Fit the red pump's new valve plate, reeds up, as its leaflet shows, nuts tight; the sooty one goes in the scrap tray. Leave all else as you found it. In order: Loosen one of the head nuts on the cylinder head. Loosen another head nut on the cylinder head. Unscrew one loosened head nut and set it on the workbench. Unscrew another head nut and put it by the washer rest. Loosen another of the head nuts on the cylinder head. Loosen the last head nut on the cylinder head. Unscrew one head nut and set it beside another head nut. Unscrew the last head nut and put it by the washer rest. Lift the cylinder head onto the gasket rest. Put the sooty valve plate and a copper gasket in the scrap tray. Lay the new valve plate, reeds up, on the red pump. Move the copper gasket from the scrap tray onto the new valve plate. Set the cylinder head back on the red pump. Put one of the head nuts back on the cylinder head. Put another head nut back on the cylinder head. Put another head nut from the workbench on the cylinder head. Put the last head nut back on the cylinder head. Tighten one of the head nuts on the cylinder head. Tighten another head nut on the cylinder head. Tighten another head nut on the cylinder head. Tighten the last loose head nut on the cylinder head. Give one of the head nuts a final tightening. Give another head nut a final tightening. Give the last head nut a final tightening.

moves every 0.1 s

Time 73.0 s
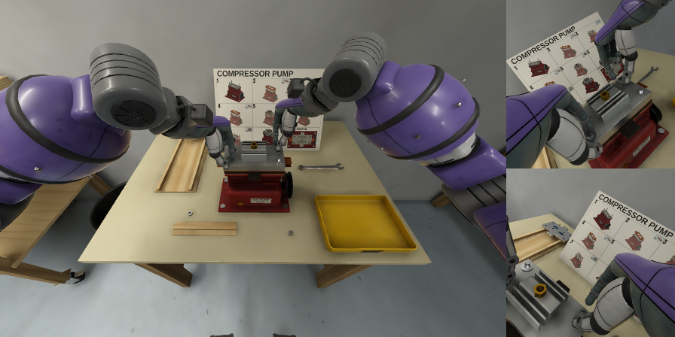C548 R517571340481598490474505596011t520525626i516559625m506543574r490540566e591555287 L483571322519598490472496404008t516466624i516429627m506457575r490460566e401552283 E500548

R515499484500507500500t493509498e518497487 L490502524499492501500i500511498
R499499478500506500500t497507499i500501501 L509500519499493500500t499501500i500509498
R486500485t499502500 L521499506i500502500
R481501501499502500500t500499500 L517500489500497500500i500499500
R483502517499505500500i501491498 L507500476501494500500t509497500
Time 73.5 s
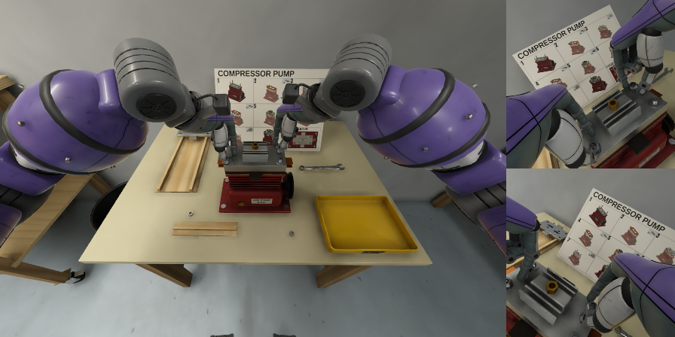C548 R515571335480598491483505598005t514534624i515564626m506543574r490540566e593555286 L488571325520598491481494402007t509471624i516440625m506457575r490460566e406553287 E500548

R501501520500506500500i501491498 L494500478501494500500t511494500
R517500513i500498499 L482500491t504497500
R521499498t498504499i500501500 L481501508499499500500t501499500i500507499
R515499482t493509498 L492501521t500501500i500513498
R498499478t496508498 L509500520i500508499
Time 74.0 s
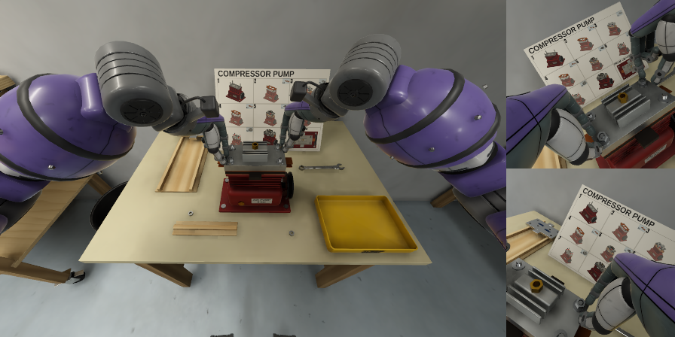C548 R520571335479598493487505599004t515533624i516560625m506543574r490540566e594555284 L483571327520598492486495401003t515467624i516440625m506457575r490460566e403553284 E500548

R484500486t499502500 L520500509i500501500
R479500504 L517500492i500499500e511499509
R482502518499498500500t501499501i501493499 L508500477t509494500i500498500e501499501
R501501522i501491498 L492500479t509491499
R517500514i500498500 L481500491t502497500
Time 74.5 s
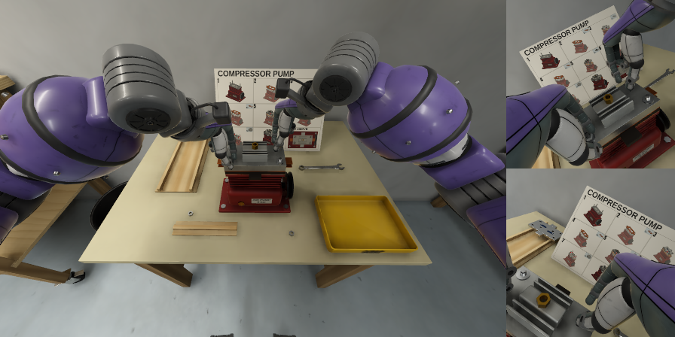C548 R515571339480598492487506599010t520527626i516559625m506543574r490540566e589555288 L486571321521598493485496401007t516466624i516432627m506457575r490460566e405553286 E500548

R520500497t497505498 L481501509
R514499482t493510497i500501500 L490501522t498501500i499512497
R498499478t497508498i500501500e507499495 L508500521t499501500i500509498
R484500486t500501500e493499506 L521500509i500501500
R480500503 L517500491
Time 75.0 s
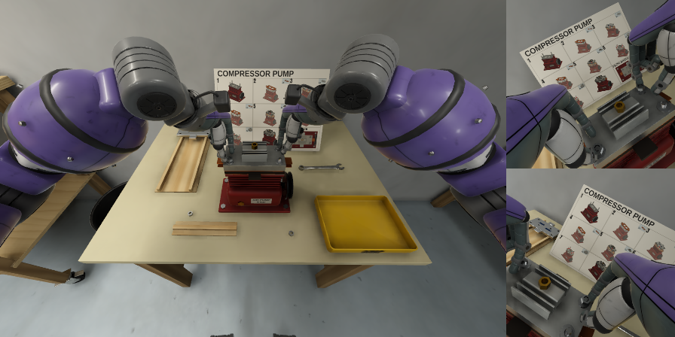C548 R517571334480598493488504599007t515534624i514569627m506543574r490540566e593555285 L486571328519598492486494401009t503473624i516441625m506457575r490460566e406553287 E500548

R482501518i501493499 L507501476t509495500
R501501521i501492498 L493501478t511492499
R517500513i500498499 L481500492t504497500
R520500497 L481501509t501500500
R514499482t493509498i500501501 L489501522i500512498
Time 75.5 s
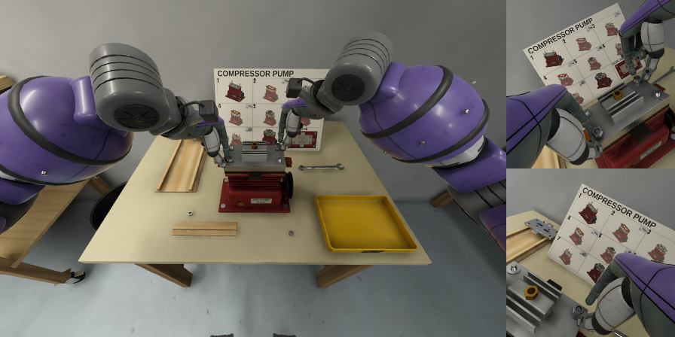C548 R519571338480598492487505599005t516531625i516560625m506543574r490540566e593555286 L482571324520598492485495401004t516466624i516437626m506457575r490460566e402553284 E500548

R497499478t498506499 L507500520t499501500i500508498
R484500487t499501500 L521500508i500502499e518498515
R480501503 L518500491i500499500
R484502518t500499500i501492498 L508500477
R503501521i501493498 L494500479t511493500
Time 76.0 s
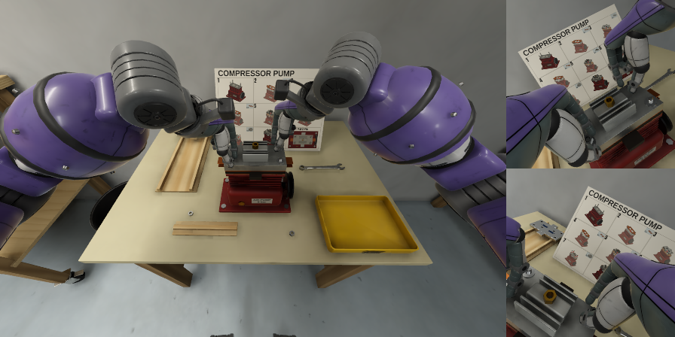C548 R514571338480598492487505599005t516532625i516560626m506543574r490540566e590555288 L488570322520598492485495401006t514468624i516438626m506457575r490460566e407553287 E500548

R518500514i500498499 L481500491t503497500
R522500502i500501500e517496489 L477501505t500499500i499504499
R516499494t495510498 L480502513i498511498
R506499490t499504499 L491500511t499501500i500509498
Rt500501500 Li500502500
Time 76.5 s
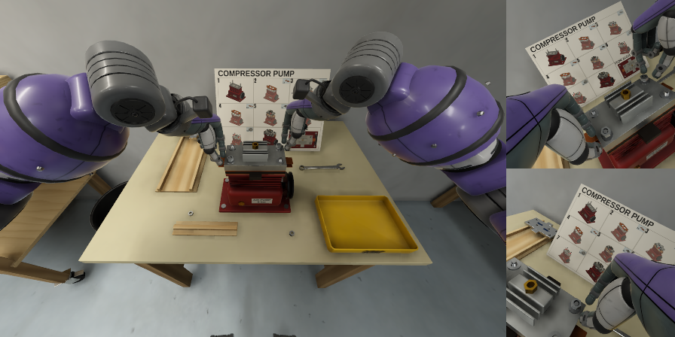C548 R521571337480598493487505599003t514534624i516560625m506543574r490540566e595554284 L480571325520598492485495401003t515467624i516441625m506457575r490460566e401552283 E500548

L500500502i500499500
R500500500
hold
R499500495 L504500504
R497500488 L509499511
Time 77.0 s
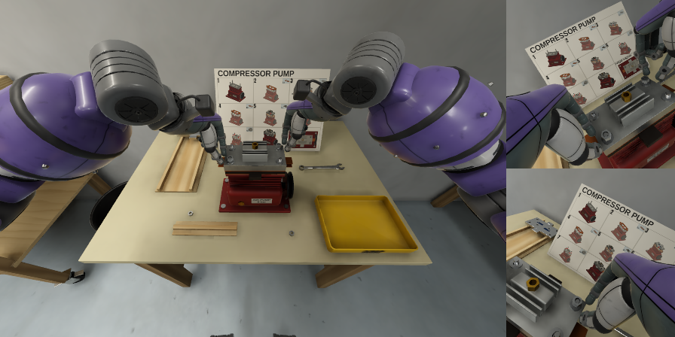C548 R521571336480598492487505599004t515533624i516560625m506543574r490540566e595554284 L481571326520598492485495401004t515467624i516440625m506457575r490460566e401553283 E500548

R489500487 L516499510
R480500491 L522500503
R478501505 L518500489
R482502518i501494499 L508501475t509498500
R502500521i501493499 L496501476t513497501
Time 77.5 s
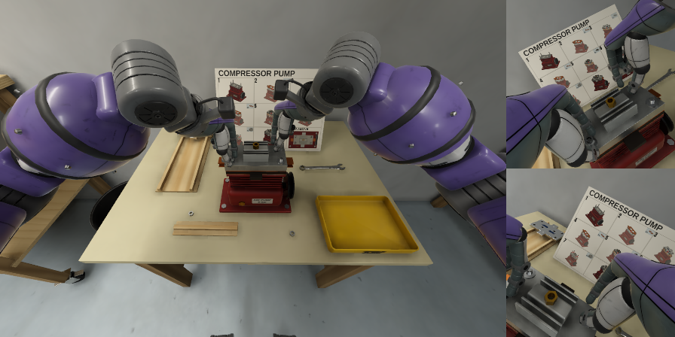C548 R514571338480598492487505599004t515533625i516561625m506543574r490540566e590555288 L488570323520598492485495401006t512468624i515437626m506457575r490460566e407553287 E500548

R519500513i500498500 L483500490t508498500e481496486
R521500497 L482501508t502500501
R514499482t493509498i500501500 L491501522i500512498
R498499478 L508500521i501508498
R484500487t500501500 L520500508t499500500i500502500
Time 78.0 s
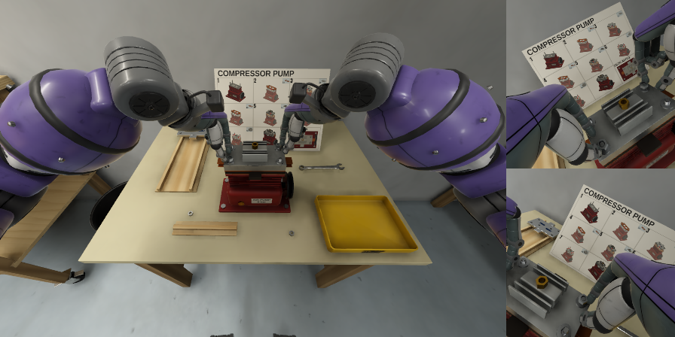C548 R519570334480598493488504599005t514534624i515565626m506543574r490540566e594555284 L485570328520598492486494401006t510470625i516441625m506457575r490460566e404552286 E500548

R480501503 L518500491i500499500
R484502518i501491498e484497512 L509500476t509495500
R503500521e497495504 L496501477t513495500
R518500514i500499500 L481500491t506497499
R521500502 L478501504t502500500
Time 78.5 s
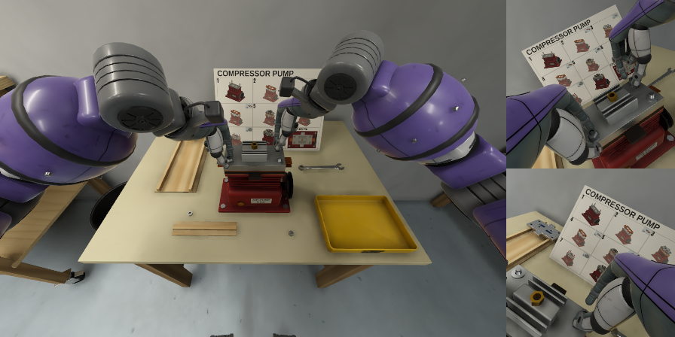C548 R518571340480598492487505599012t518524626i516560625m506543574r490540566e591554287 L483570322520598492486495401007t516466624i515431627m506457575r490460566e403553285 E500548

R517499493t493509497 L484501512t500501500i500512498
R509499490t498508498 L493501512i501508498
Rt500502499 Li500502500
Rt501499500 Li500499500
hold
